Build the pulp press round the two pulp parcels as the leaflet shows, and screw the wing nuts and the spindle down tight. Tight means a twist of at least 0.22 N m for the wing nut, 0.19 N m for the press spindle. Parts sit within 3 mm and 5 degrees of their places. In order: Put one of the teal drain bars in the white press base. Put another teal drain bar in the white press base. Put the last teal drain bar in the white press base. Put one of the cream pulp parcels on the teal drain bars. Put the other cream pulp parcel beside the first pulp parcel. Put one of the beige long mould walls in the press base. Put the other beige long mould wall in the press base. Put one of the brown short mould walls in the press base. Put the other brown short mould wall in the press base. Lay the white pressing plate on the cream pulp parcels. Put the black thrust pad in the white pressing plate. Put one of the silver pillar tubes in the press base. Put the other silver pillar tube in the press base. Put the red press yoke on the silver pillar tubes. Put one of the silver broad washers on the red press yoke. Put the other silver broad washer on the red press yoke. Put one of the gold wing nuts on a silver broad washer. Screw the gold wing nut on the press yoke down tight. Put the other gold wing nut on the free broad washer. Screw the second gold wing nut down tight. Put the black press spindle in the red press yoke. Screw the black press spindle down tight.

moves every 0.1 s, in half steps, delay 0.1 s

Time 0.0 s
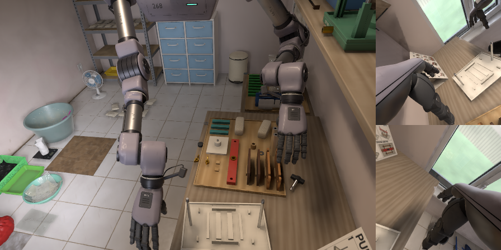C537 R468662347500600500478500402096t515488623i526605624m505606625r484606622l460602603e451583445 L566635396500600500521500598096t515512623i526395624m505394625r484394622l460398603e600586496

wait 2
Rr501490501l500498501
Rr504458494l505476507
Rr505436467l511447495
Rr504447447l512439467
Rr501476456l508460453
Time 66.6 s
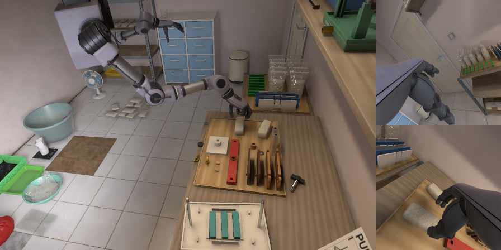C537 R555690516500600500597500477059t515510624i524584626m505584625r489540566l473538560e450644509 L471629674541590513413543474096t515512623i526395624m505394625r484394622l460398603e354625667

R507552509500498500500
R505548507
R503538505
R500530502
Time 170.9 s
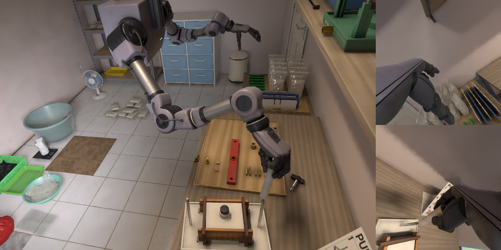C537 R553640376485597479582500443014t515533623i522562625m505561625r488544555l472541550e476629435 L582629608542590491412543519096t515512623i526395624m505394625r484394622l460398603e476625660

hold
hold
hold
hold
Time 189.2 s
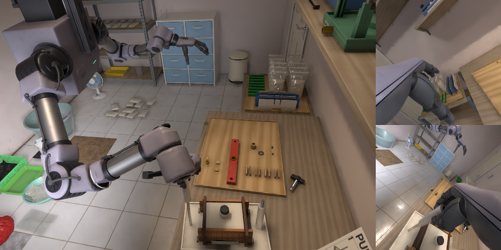C537 R488647377502600504509496600014t516533624i522564625m505561624r488543556l472540551e412622362 L505629573543590499410543504096t515512623i526395624m505394625r484394622l460398603e392625604

Rt505533484i498478491
hold
R500502500
R500518500
R500536500
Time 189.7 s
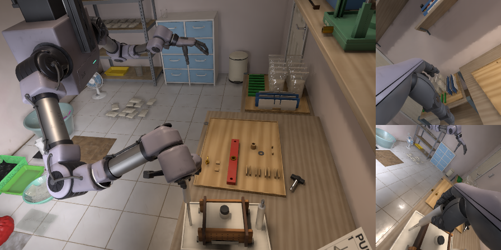C537 R488648377502600503509497600014t515533624i522563625m505561624r488543556l472540551e413622363 L505629572543590498410543504096t515512623i526395624m505394625r484394622l460398603e392625605

R500552502
R496570501t504535483i498481493
R495570503
R500558498
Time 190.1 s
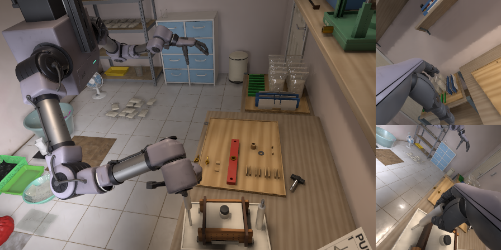C537 R488659377501600504509496600013t515533624i522563625m505560624r488543556l472540551e412626366 L505629573542591499410542504096t515512623i526395624m505394625r484394622l460398603e392625604

R500558498
R500562500500500500500
R500560500
R500558500
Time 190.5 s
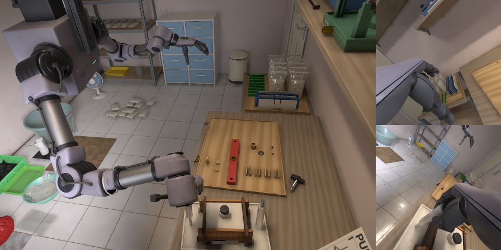C537 R488672377501600504509496599013t514533623i522563625m505560624r488543556l472540551e412631371 L505629573543590499410543504096t515512623i526395624m505394625r484394622l460398603e392625605

R498554500
R498548500
R500534500
R500522500t505527489i499485495m500488495
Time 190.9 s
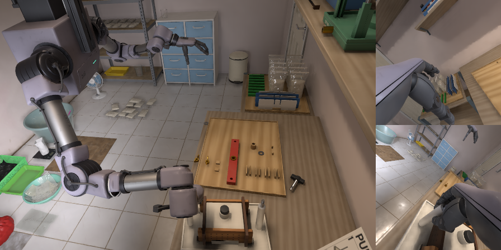C537 R488683377501600504509496600013t514533623i522563625m505560624r488543556l472540551e413634375 L505629572543590499410543504096t515512623i526395624m505394625r484394622l460398603e392625605

R500512500t502510497i500495498m500496498
Rt500499500i500501500m500501500
hold
Ri500501500m500501500
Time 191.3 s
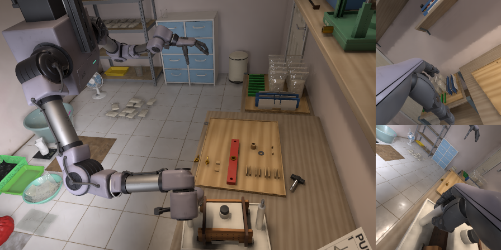C537 R488686377501600504509496600017t514532624i522565625m505561624r488543556l472540551e413635377 L505629572543590498410543504096t515512623i526395624m505394625r484394622l460398603e392625605

Rt500500499
Rt500498500i500503500m500503500
Rt501492500i501506500m500507500r500499503l500499502
Rt501489500i501508500m500511500r500498506l500499504
Rt501492500m500507500r500497507l500499504
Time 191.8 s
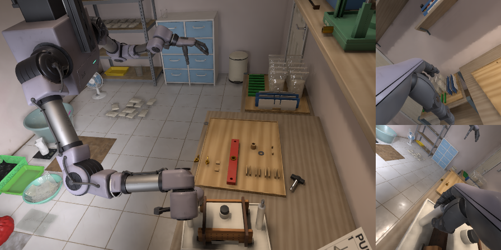C537 R488686377501600503509496600023t514529624i522568625m505565624r488542557l472540551e413635377 L505629572543590498410543504096t515512623i526395624m505394625r484394622l460398603e392625605

Rt501497501i500502500m500504501r500499506l500499505
Ri500499500r500500504l500499504
Rl500499504
hold
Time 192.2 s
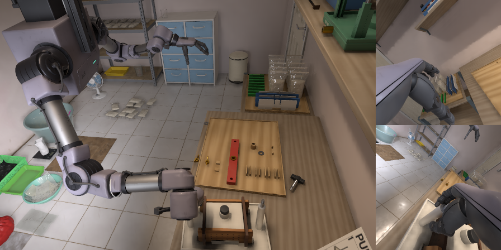C537 R488686377501600503509496600037t515521624i523573625m505573625r489540564l473538557e413635377 L505629572543590498410543504096t515512623i526395624m505394625r484394622l460398603e392625605

Rr500500501
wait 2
R500480500
R500456500
R500438498
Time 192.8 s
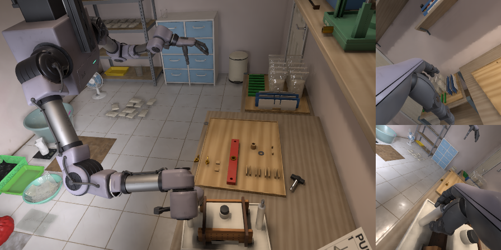C537 R488684377501600504509496600036t515522625i523572625m505573625r489540566l473538559e413635376 L505629573543590498410543504096t515512623i526395624m505394625r484394622l460398603e392625605

R500432498500502500500t500499500i500501500m500501500
R499424504500516500500t500495500i500505500m500504500
R498426510500534500500t500492500i501508500m500508500
R495446517500550502500t500492500i501508500
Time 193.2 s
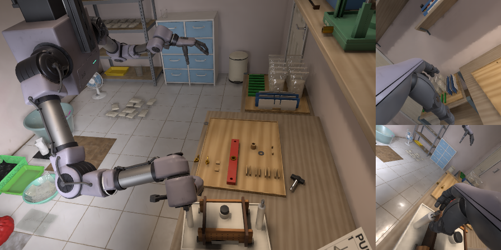C537 R489670377502600503514497599038t515520625i523573625m505574625r489540566l473538559e410631370 L505629572543590498410543504096t515512623i526395624m505394625r484394622l460398603e392625605

R494472521502560502500m500505500
R494496523502566500500
R494514521502566500500
R496522524500566500500
